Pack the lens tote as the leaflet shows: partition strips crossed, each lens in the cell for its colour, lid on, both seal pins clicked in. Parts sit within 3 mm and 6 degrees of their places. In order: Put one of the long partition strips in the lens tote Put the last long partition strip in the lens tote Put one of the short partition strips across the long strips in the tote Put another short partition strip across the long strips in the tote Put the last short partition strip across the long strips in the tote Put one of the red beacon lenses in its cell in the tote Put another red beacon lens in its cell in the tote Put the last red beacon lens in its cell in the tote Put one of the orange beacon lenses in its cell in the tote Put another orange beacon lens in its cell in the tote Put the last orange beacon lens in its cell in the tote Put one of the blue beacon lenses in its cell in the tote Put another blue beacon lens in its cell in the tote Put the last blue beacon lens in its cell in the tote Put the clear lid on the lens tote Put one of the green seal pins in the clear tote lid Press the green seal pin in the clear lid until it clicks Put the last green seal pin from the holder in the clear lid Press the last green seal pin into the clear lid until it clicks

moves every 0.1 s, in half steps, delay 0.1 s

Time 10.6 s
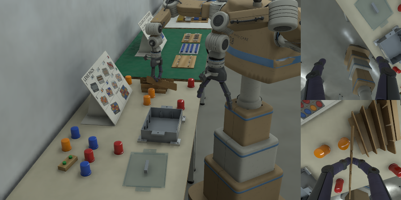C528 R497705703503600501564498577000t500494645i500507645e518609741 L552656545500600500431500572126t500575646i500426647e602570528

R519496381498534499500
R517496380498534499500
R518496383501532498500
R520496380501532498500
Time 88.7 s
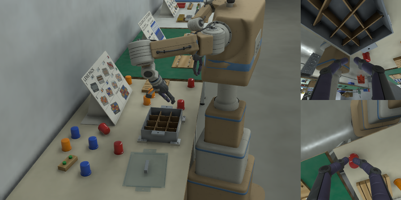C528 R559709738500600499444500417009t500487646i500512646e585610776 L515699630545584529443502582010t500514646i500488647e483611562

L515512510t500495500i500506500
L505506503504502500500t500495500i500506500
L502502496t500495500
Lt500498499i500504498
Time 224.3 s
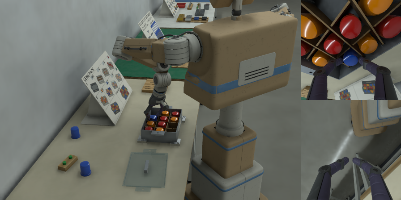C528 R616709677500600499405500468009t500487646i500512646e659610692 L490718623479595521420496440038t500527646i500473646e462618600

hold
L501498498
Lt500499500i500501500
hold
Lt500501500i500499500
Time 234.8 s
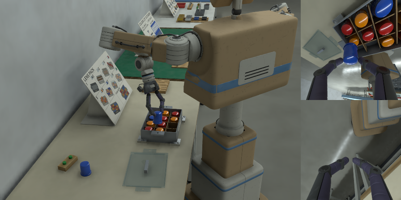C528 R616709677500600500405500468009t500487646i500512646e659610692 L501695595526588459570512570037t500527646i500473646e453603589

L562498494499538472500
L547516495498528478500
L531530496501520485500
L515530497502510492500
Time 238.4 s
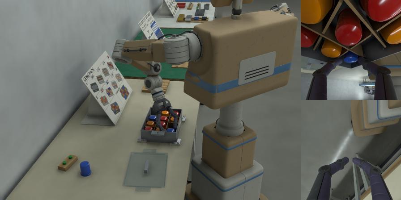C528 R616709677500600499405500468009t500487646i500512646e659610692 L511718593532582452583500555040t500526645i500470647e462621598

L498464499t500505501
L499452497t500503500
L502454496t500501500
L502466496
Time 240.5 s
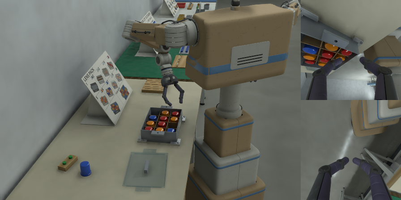C528 R639709710500600499401499485009t500487646i500512646e684610717 L521708646523582447592500540044t500531646i500470647e471615658

B523483483
B516489489
B508495495
B506497496
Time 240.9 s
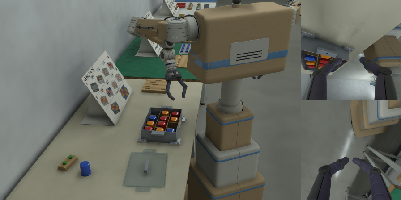C528 R645709717499600499401499488009t500487646i500512646e690610722 L524708657521582446593500537044t500531646i500470647e474615671

B511495492
B519491487
B527488482
B533485478
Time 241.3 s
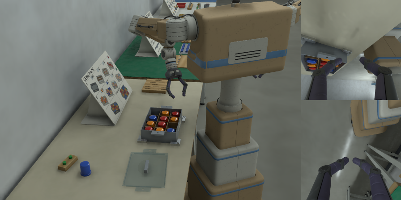C528 R648709722500600500400500491009t500487646i500512646e693610726 L525708666519582446594500534044t500531646i500470647e477615683

B538482474
B542480472
B544479471
B544479470
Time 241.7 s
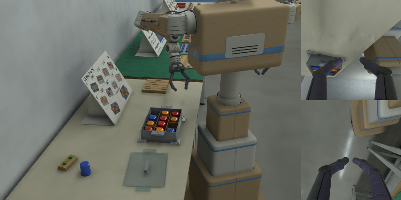C528 R657709736500600500400500499009t500487646i500512646e703610736 L531708690515582444597500526044t500531646i500470647e483615709

B542481472
B540482473
B534484477
B529486481
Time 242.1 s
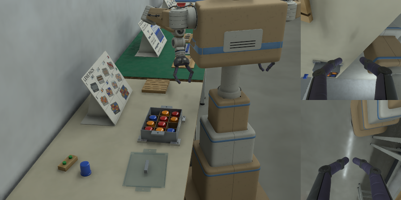C528 R667709748499600500400499507009t500487646i500512646e713610744 L537708711511582443598500519044t500531646i500470647e491615734

B522490486
B513494491
hold
hold
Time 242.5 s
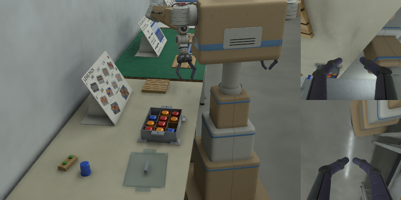C528 R671709752499600500400499510009t500487646i500512646e717610748 L541708720509582443599500516044t500531646i500470647e495615744

hold
hold
hold
hold
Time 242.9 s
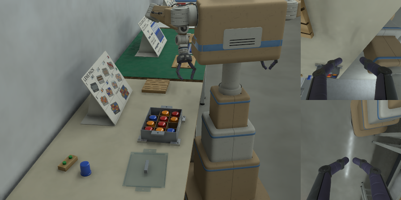C528 R671709752500600500400500510009t500487646i500512646e717610748 L541708719509582443599500516044t500531646i500470647e495615744

hold
hold
L486498502503490508500t500502500i500498500
L474500507502480517500
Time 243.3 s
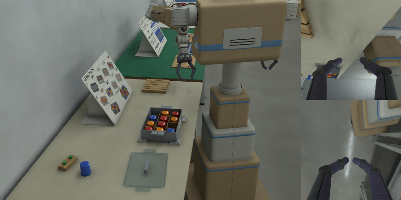C528 R671709752499600500400500510009t500487646i500512646e717610748 L540708719509582444598502519045t500531646i500470647e495615743

L460500511505470525500
L452500514507462531500
L447500515508458533500
L448500513506458532500
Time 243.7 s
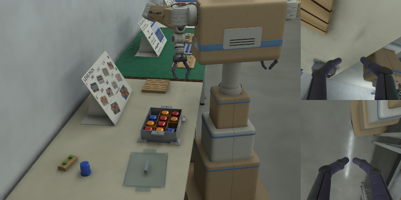C528 R671709752499600500400500510009t500487646i500512646e717610748 L531708723506586449588520543048t500533646i500468647e489613741

L447500515508456531500
L449500516508456531500
L447500515510454532500
L447500515511454531500
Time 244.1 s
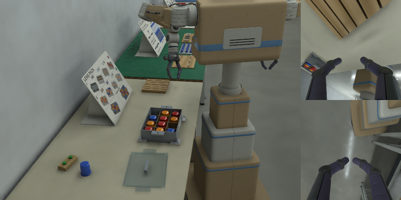C528 R671709752500600500400500510009t500487646i500512646e717610748 L520709727502589455564534569048t500533646i500468647e484612737

L447500515512454529500
L446500517512452529500
L446500517512452529500
L444500516512450529500
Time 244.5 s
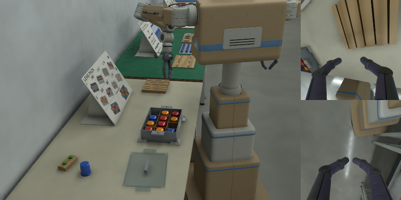C528 R671709752500600500400500510009t500487646i500512646e717610748 L509709731497592462529537588048t500533646i500468647e478610732

L444500516513450527500
L446500517514450525500e483490485
L446500517514450525500
L446500517517448524500
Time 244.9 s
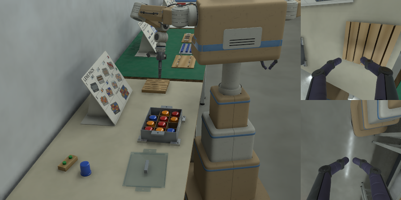C528 R671709752500600500400500510009t500487646i500512646e717610748 L497710735493595469490531595048t500533646i500468647e474609728

L444500516517448524500
L443500518518448523500
L443500518518448521500
L443500518518446521500
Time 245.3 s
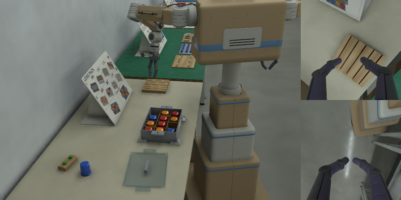C528 R671709752500600500400500510009t500487646i500512646e717610748 L486710739488596476451515586048t500533646i500468647e469609723

L444500516519446519500
L443500518521446520500
L443500518522446518500
L444502516521446516500
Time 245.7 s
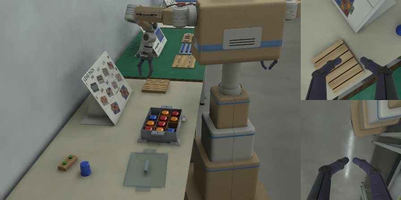C528 R671709752500600500400500510009t500487646i500512646e717610748 L474711743483597484421496561048t500533646i500468647e466609718

L444502516522446514500
L443500518524444515500
L446498517525446513500
L444500516524446510500e493500487
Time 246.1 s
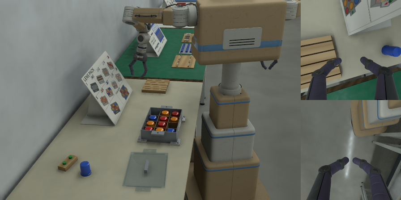C528 R671709752500600500400500510009t500487646i500512646e717610748 L462712747478597492405481525048t500533646i500468647e463611713

L444500516524446510500
L443500518527446509500
L444500516527446509500
L443500518528446508500
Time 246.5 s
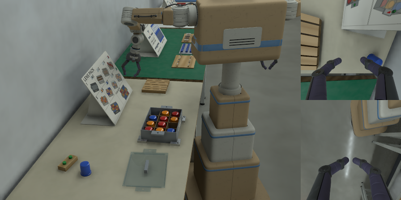C528 R671709752500600500400500510009t500487646i500512646e717610748 L450712751474597500405474483048t500533646i500468647e462611710

L445500519529446506500
L445500519529448504500
L446500517529448504500
L446498517529450504500
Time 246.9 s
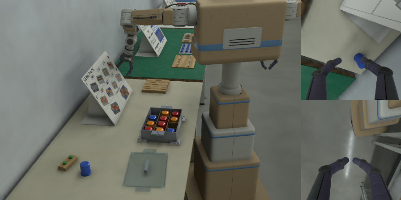C528 R671709752500600500400500510009t500487646i500512646e717610748 L438713756470595508419479445048t500533646i500468647e461613707

L447498515529450501500
L450498514530452500500
L457500514525458499500
L465500511521466499500
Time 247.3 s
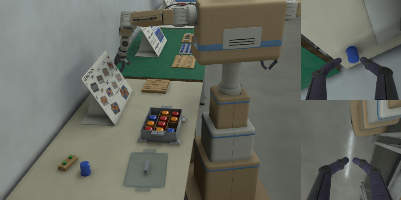C528 R671709752500600500400500510009t500487646i500512646e717610748 L428714759466593514443492418048t500533646i500468647e460616706

L475498509516474499500
L482496504513482500500
L490496502
L496496498504496502500
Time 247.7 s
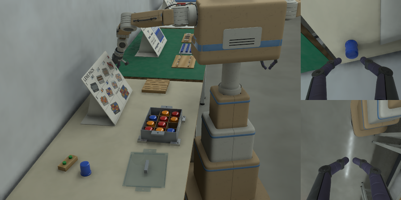C528 R671709752500600500400500510009t500487646i500512646e717610748 L423714761464592518455500411048t500533646i500468647e461617705

hold
L503496499
hold
hold
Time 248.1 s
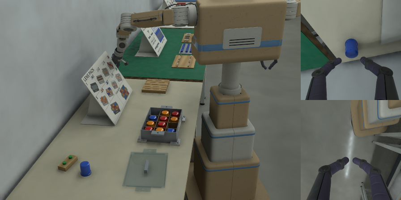C528 R671709752500600500400500510009t500487646i500512646e717610748 L423714761463591518455500410048t500533646i500468647e461617705

hold
hold
L504496497
L505494498
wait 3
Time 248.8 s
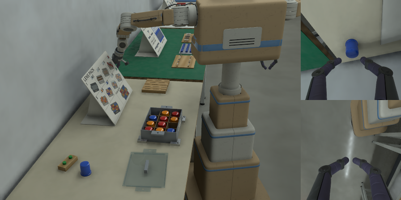C528 R671709752500600500400500510009t500487646i500512646e717610748 L423714761463591518455500410048t500533646i500468647e461617705

L503514495
L502530492
L501530494
L502516496
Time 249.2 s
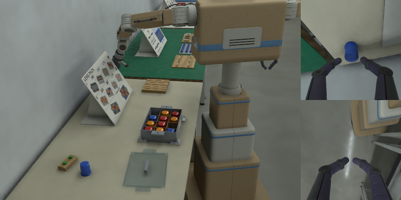C528 R671709752500600500400500510009t500487646i500512646e717610748 L423719760463591518456499410048t500533646i500468647e462620706

L501506498
L502500496
hold
hold
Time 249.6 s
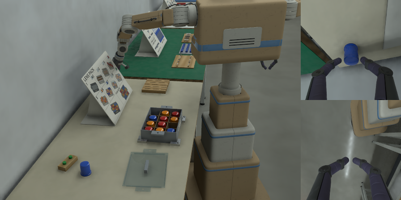C528 R671709752500600500400500510009t500487646i500512646e717610748 L423720760463591518455500410048t500533646i500468647e462620707

Lt500495500i500505500
hold
Lt500495500i500505500
Lt500495500i500505500
Lt500495500i500505500
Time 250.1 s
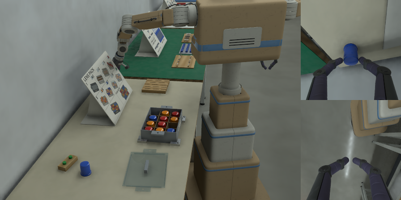C528 R671709752500600500400500510009t500487646i500512646e717610748 L423720760463591518455500410038t500527646i500473647e462620707

Lt500499500i500502500
Lt500499499i500503499
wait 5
L501494498
L501484498
L501470498
L504460497e493474492
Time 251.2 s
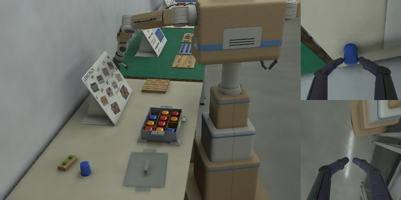C528 R671709752500600500400500510009t500487646i500512646e717610748 L423718760463591518455500410037t500527646i500474647e461619706

L503456499
L501466498
L503480499
hold
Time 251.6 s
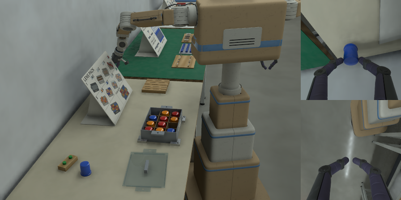C528 R671709752500600500400500510009t500487646i500512646e717610748 L423712760463591518455500411037t500527646i500474647e460615704

hold
hold
L504468497
L509438496
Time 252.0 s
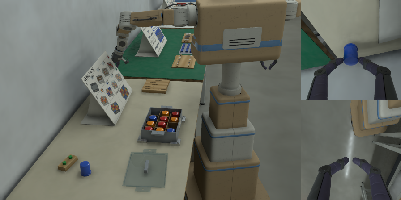C528 R671709752500600500400500510009t500487646i500512646e717610748 L423711760463591518455500410037t500527646i500474647e459614703

L527416487501500498500
L547412475
L573426464
L592444458
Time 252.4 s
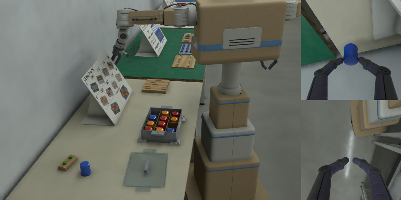C528 R671709752500600500400500510009t500487646i500512646e717610748 L430695757464591519455501411037t500527646i500474647e456608693

L596464455
L594472454
L584478460
L568482468
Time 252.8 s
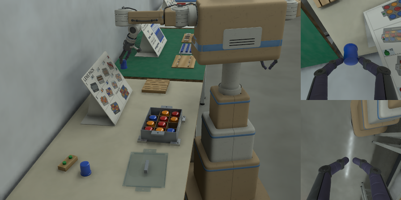C528 R671709752500600500400500510009t500487646i500512646e717610748 L449688748464591519455501411037t500527646i500474647e455607689

Re499500502 L550488478e502488517
L534492482e501484519
L519494490
L508496493
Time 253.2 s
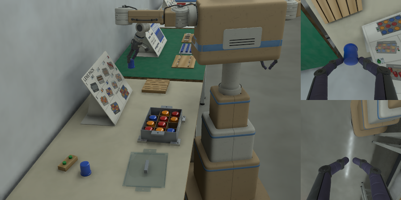C528 R671709752500600500400500510009t500487646i500512646e716610748 L458686744464591519455501410037t500527646i500474647e456605691

hold
hold
hold
B497500501
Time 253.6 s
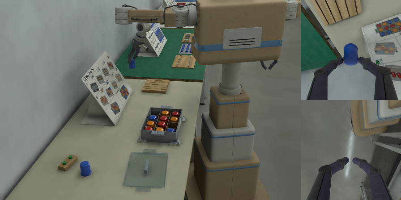C528 R671709752500600500400500510009t500487646i500512646e717610748 L458686744464592518455500410037t500527646i500474647e456604691

B489502505
L502496496 B477505511
B465508517
B453510522
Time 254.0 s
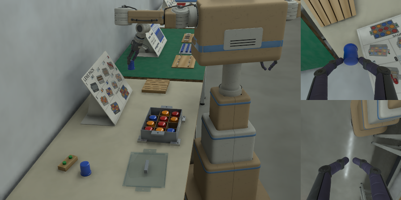C528 R668709746499600499400499507009t500487646i500512646e714610742 L456686732464592517458500409037t500527646i500474647e455605678

B445511526
B437512529
B435513530
B433513531
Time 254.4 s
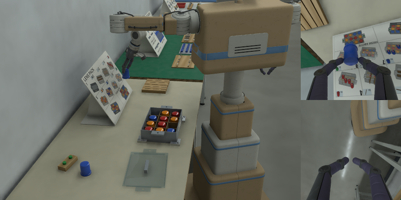C528 R661709726500600500400500499009t500487646i500512646e707610726 L450686695462592514465500406037t500527646i500474647e453604642

B435513531
B439512529
B446511525
B455509521
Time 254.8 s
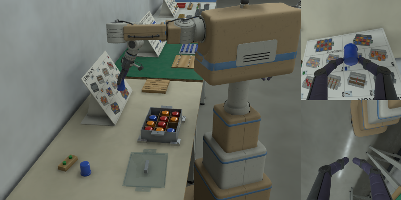C528 R655709705500600500400500491009t500487646i500512646e701610710 L448686658462592511473500404037t500527646i500474647e455604606

B468507515
B480504510
B490502505
B491504504
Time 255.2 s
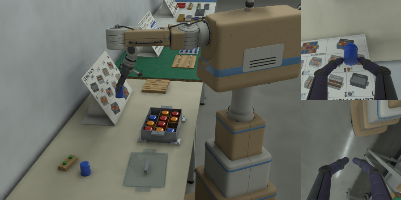C528 R654709697500600500401500487009t500487646i500512646e699610704 L448686643461592510476500403037t500527646i500474647e457604592

B483508508
B471513514
L501496485502500501500 B460518519
B451522523
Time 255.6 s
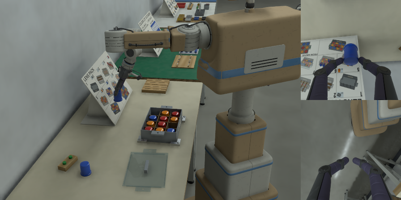C528 R650709688500600499401499484009t500487646i500512646e695610695 L446686626460591508480500402037t500527646i500474647e457605574

B444524526
B438527529
B438527529
B438527529
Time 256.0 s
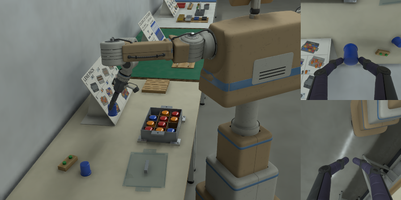C528 R642709665500600500403500476009t500487646i500512646e686610676 L443686588460591505487500401037t500527646i500474647e458605537

B442525528
B446524526
B455520521
B464516516
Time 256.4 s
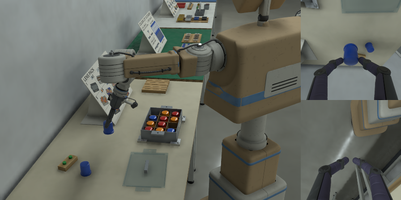C528 R636709644500600500405500469009t500487646i500512646e680610659 L444686553460591503494500400037t500527646i500474647e462604504

B477510511
B489505506
hold
hold
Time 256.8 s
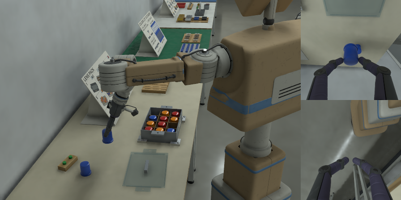C528 R635709638500600500405500467009t500487646i500512646e678610654 L445686543460591502497500400037t500527646i500474647e464604495

hold
hold
hold
hold
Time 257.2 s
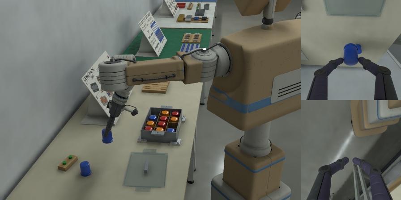C528 R635709638500600500406500467009t500487646i500512646e678610654 L444686543460591502497500400037t500527646i500474647e464604494

hold
L517502524500508500500
L531506552503516499500e489488551
L545510578503524499500e488480575
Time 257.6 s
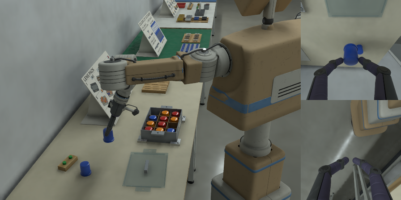C528 R635709639500600500405500467009t500487646i500512646e678610654 L447687548460592504491501400037t500527646i500474647e463604499

L551510592503530499500e492482586
L557514599502534501500e496490599
L557514599504534502500e501498598
L558514600504534502500e508504592
